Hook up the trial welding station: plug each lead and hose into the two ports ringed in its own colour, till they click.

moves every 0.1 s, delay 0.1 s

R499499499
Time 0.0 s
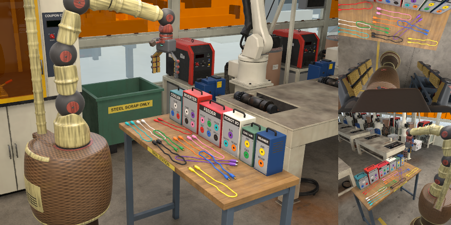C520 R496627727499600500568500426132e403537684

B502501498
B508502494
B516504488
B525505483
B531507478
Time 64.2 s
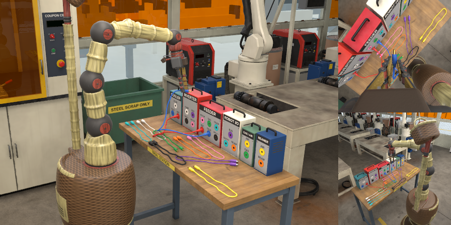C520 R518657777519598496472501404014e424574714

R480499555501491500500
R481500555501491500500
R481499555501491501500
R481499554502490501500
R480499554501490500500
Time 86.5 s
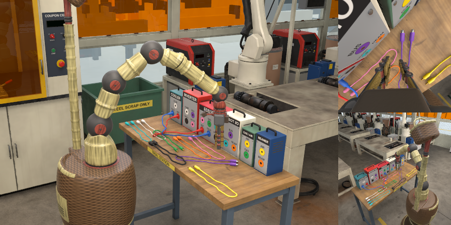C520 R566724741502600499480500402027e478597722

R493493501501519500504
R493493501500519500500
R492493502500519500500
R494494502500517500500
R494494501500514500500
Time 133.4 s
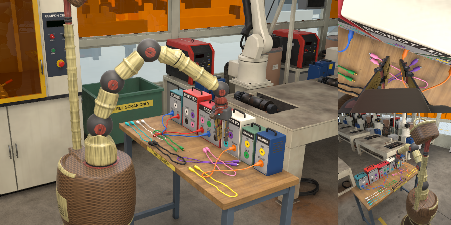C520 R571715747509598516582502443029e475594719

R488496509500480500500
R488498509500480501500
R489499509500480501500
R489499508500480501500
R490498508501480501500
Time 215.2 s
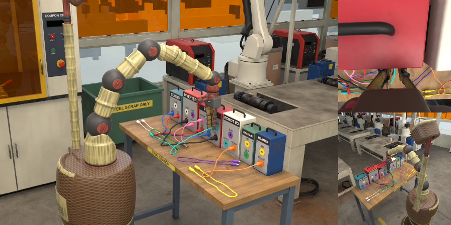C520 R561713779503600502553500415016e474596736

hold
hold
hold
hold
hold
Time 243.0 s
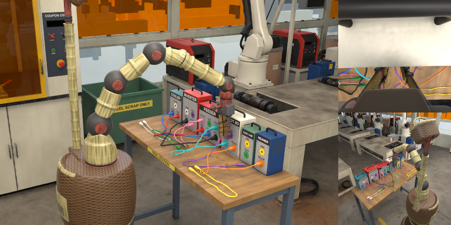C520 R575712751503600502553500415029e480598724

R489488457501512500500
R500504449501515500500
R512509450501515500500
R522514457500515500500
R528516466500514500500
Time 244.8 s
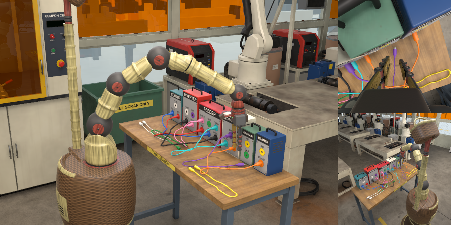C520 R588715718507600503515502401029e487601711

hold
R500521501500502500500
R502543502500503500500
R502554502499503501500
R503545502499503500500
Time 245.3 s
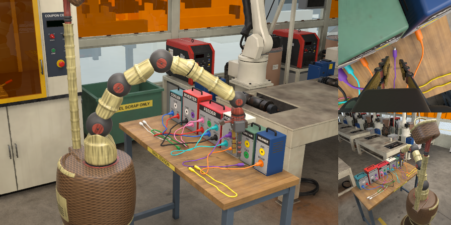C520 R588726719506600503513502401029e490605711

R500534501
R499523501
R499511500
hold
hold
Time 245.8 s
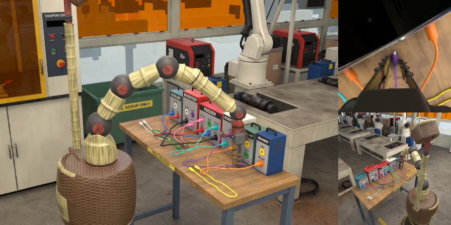C520 R589740719506600502510501401029e496612712

R499500500500500500471
hold
hold
R499499500500500499500
hold
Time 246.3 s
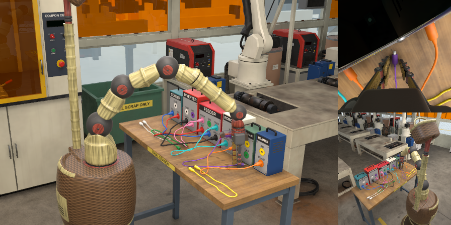C520 R589740719506600502510502401026e497613712

hold
R498499500
hold
hold
hold
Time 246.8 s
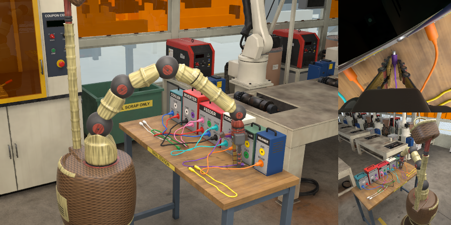C520 R589740719507600502510502401016e496612712

hold
hold
R498497500
R498487500
R497475500
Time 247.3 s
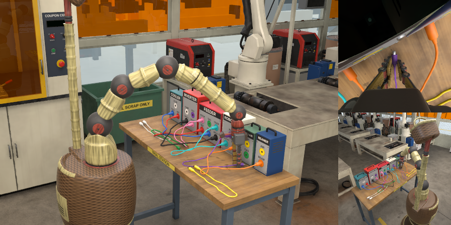C520 R589740719507600502510502401015e496612712

R497466500
R496468500
R497479500
R499491500
hold
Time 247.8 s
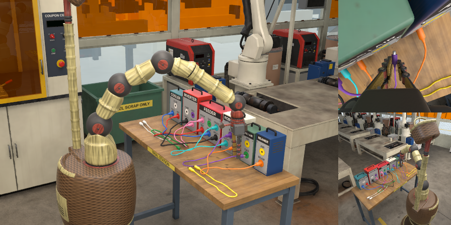C520 R588727719507600502510502401015e491606712

hold
hold
R498490498
R497481497500499500500
R497470494500498500500
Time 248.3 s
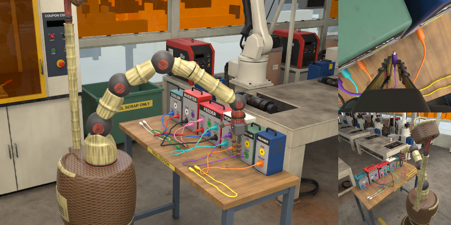C520 R588726718507600502511502401015e491606711

R495463493
R495453491500498500500
R494445490500497500500
R495440488500497500500
R494441488499497501500
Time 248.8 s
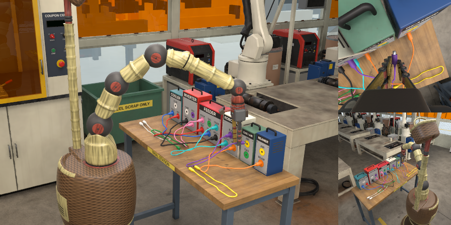C520 R586704714507600503515502401015e484598709

R495441488499497501500
R495441489
R495440489500497500500
R494440488500497500500
R494441488500497500500
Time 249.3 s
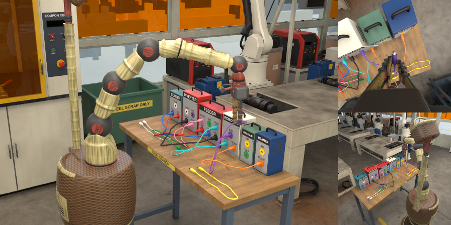C520 R585675708507600503520501402015e476591707

R494442489500497501500
R492443493499497501500
R489446497499497501500
R484453505500497500500
R479463514500497500500
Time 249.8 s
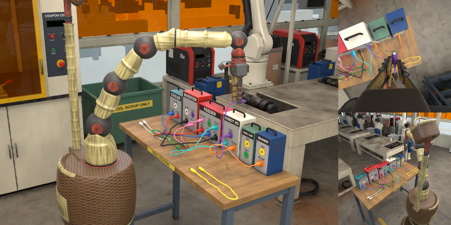C520 R581647704506600503525501403015e472587705

R474475524500497500500
R470485533500497500500
R467497540500497500500
R465504545500497501500
R464508547500497501500
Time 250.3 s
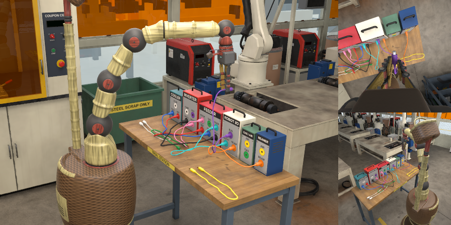C520 R567639719507600503530500405015e460581709

R465508546500497501500
R465508546501497500500
R464508546501497500500
R464508546501497500500
R465508546501497501500
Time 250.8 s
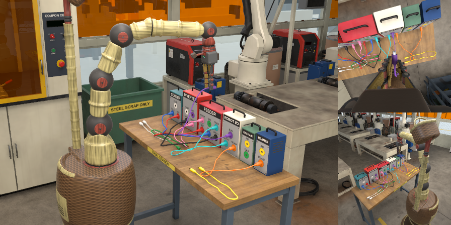C520 R548644745507600502536500407015e442576715

R466510546501497501500
R467512546501497501500
R470515545501497501500
R472520544501497501500
R477526542501497500500
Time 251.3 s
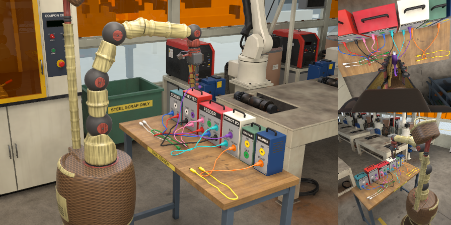C520 R532652769506600502540500408015e436575718

R480531541501496500500
R484536539
R486540538501497501500
R488541537501497501500
R488541536501497500500
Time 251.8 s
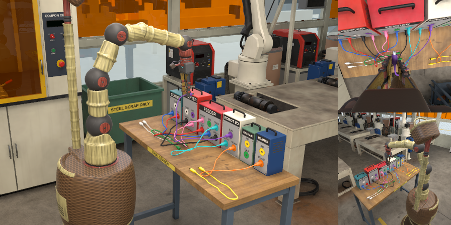C520 R524669788505600502545500411015e438577723

R489541536501497500500
R488541536501497500500
R489542537501497500500
R491542536501497500500
R494541535501497500500
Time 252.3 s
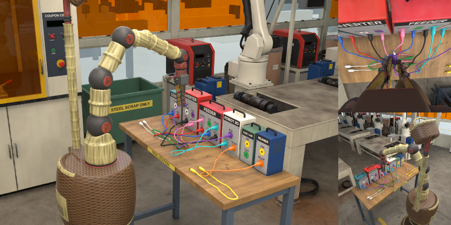C520 R518691808505600502550499413015e444582735

R498539532
R503535528501499500500
R508530523501499500500
R512523518
R513516513
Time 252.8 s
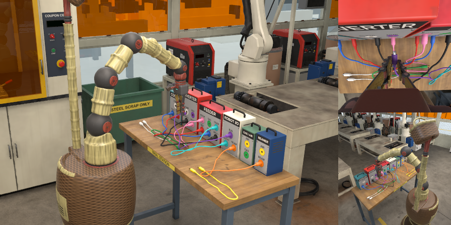C520 R519710823505600502552500415015e453591749

R509507506
R504501501
hold
hold
hold
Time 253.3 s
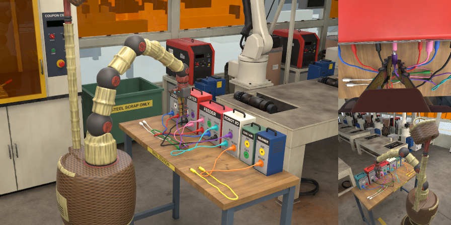C520 R522713826505600503552500415015e456595753

hold
R501499498
R501498497
hold
hold
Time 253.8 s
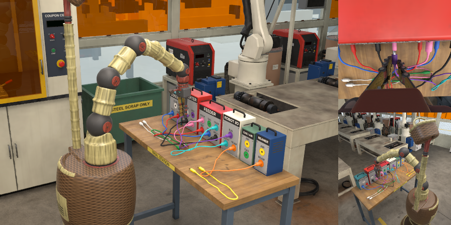C520 R522713825505600503552500415015e456595753

hold
R503500500
R506501502
R507500503
R505498502
hold
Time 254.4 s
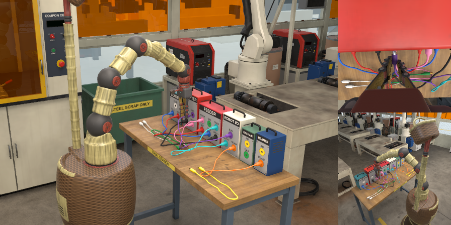C520 R524714826505600503552500415015e458596754

hold
hold
hold
hold
R504498502500499500500
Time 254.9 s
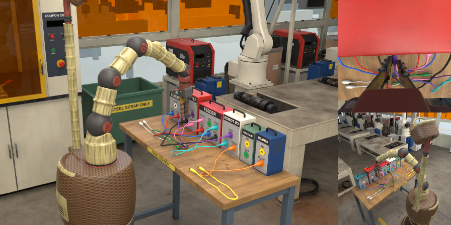C520 R525714827505600503552500415015e458596754

R508497504
R510497505
R509497505
R505498502
hold
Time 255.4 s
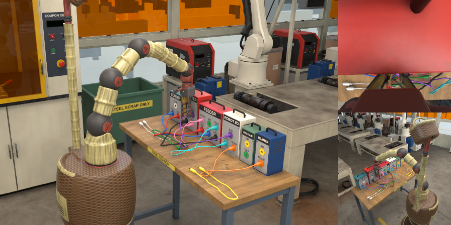C520 R528714829504600502553500415015e461598757

hold
R505496503502500498500
R509495506
R512494508502500497500
R514493510503499497500
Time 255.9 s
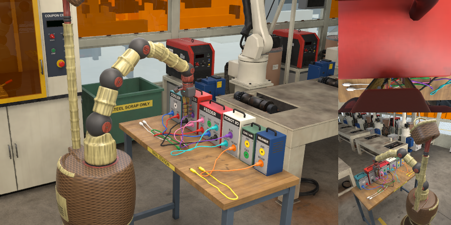C520 R530714830504600503553500415015e462599757

R512491509
R513490509504500496500
hold
hold
R504494503502500498500
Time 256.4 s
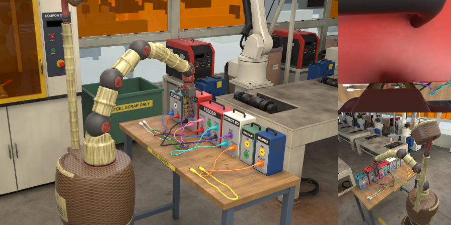C520 R530714830504600502553500415015e463601759

R497498497501500499514
R495499496500500500500
hold
hold
hold
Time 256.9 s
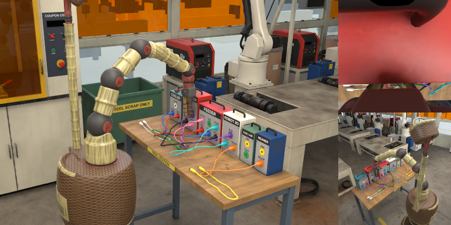C520 R530714830503600502553500415020e462599758

R498497497
hold
hold
hold
R492477496
R482460495
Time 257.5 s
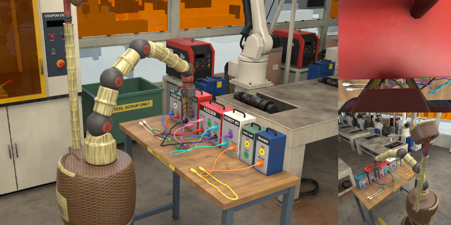C520 R529714829504600502553500415029e462599757

R466465497
R452489501
R444505505499501501500
R444508508499501501497
R444508506
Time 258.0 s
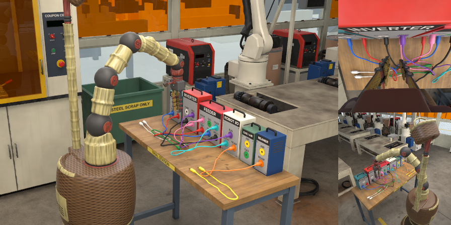C520 R511705830504600502553500415029e450591752

R445509506500500502500
R447515504
R453522505
R462523504
R471521503500501502500
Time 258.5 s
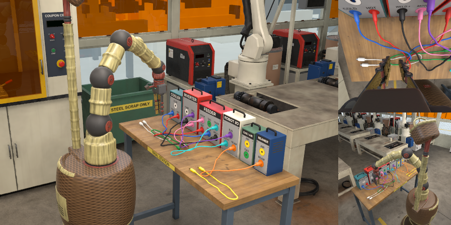C520 R484712833503600501552499415026e439589752

R480514501
R488508500
R494502499
hold
hold
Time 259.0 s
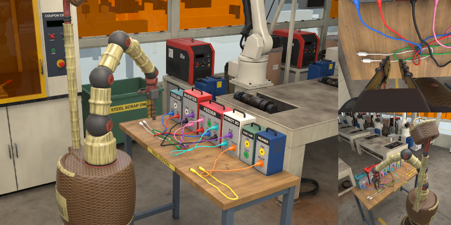C520 R474720835502600501552500414026e437590754

hold
hold
R500510498500497500500
R499522498500495500500
R499528497500496500500
R500524499501498500500
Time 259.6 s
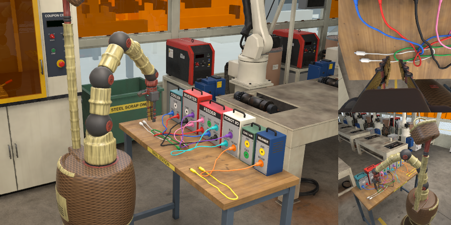C520 R474724834501600501555500416026e438592757

R500521498
R499519498
R499518498
R499517498500499499500
R500510499
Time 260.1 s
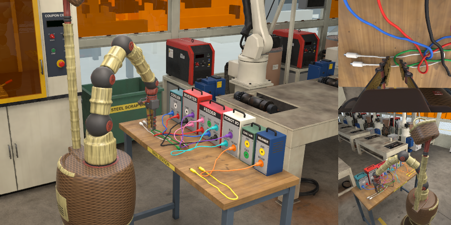C520 R474736834501600501556500417026e440597761

R500502499
R500500498500501500474
hold
R500500499500500500500
hold
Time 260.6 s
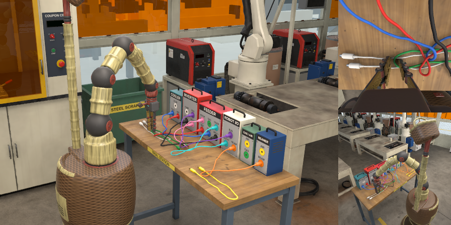C520 R474739834501600501556500417025e441598763

hold
hold
hold
hold
hold
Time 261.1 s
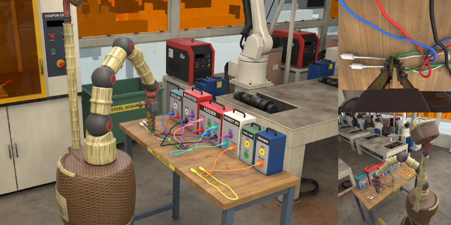C520 R474739834501600501557500417006e441598763

hold
hold
hold
hold
hold
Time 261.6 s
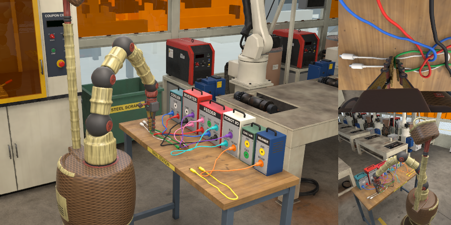C520 R474739834501600501557500418005e441598763

R499498498
hold
hold
hold
R495489506
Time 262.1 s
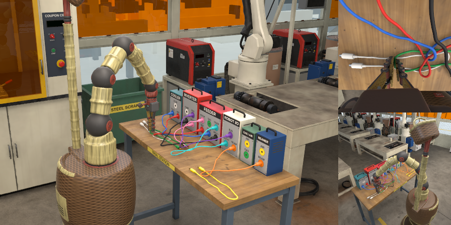C520 R474739834502600501557500418005e441598763

R490482513
R485480521
R481487525
R479489529
R479489529
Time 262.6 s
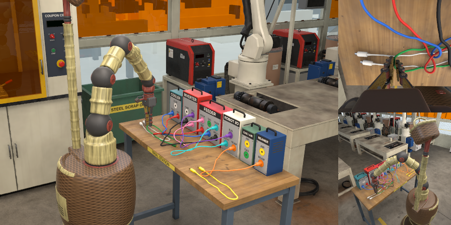C520 R468733842502600501557499418005e438597765

R479487528
R478485527
R478481528
R477478527
R477473527
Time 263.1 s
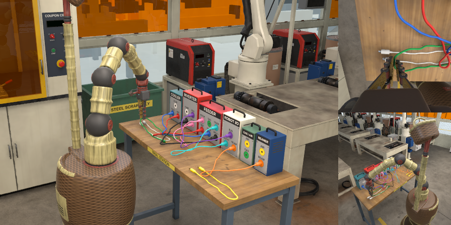C520 R458727857502600500557499418005e433600771

R478469526
R478465524
R479463522
R481459518
R484454513
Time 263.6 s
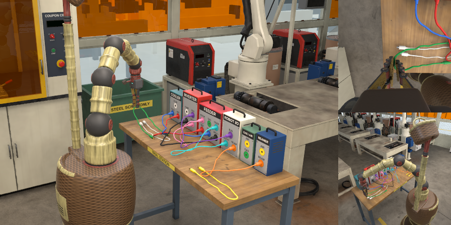C520 R447712871502600501557499418005e428599775

R490449506
R495446498
R499445491
R501444487
R503445486
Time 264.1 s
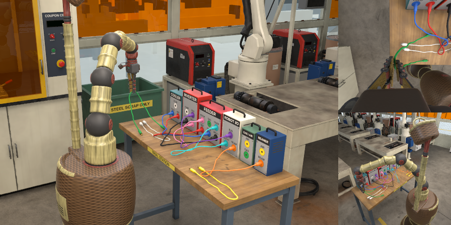C520 R442687874502600501557500418005e425594770

R503444485
R503445485
R503445485
R503446486
R503448486
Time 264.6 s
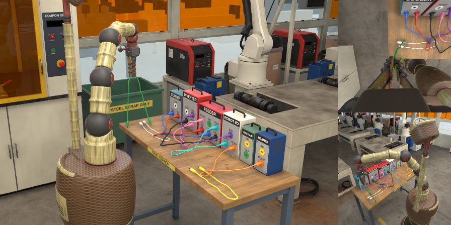C520 R443659867502600501557500418005e425587762

R503455487
R502463489
R501475493
R500484495
R500492497
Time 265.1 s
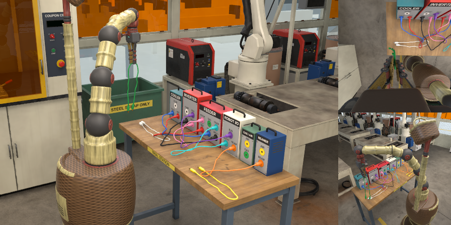C520 R445639862502600501557500418005e425585758

hold
hold
hold
hold
hold
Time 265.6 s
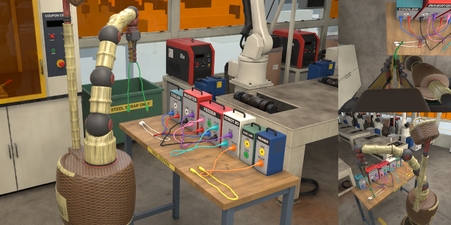C520 R445637862502600501557500418005e425585758

hold
hold
hold
hold
hold
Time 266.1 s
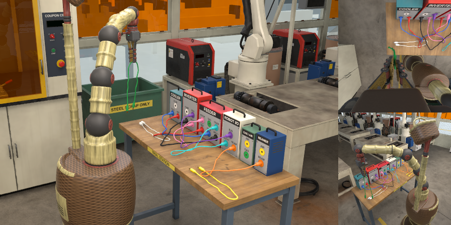C520 R445637862502600501557500418005e425585758

hold
hold
hold
hold
hold
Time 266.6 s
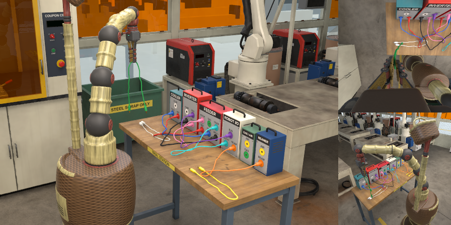C520 R445637862502600501557500418005e425585758

hold
hold
hold
hold
hold
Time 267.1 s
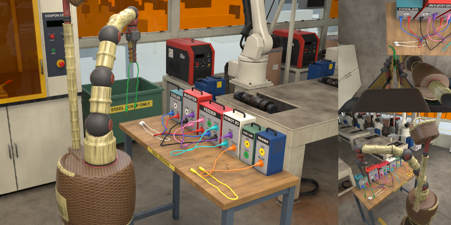C520 R445637862502600501557500418005e425585758

hold
hold
hold
hold
hold
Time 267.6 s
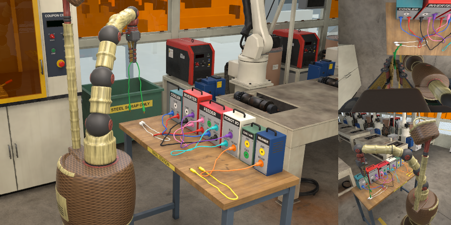C520 R445637862502600501557500418005e425585758

hold
hold
hold
hold
hold
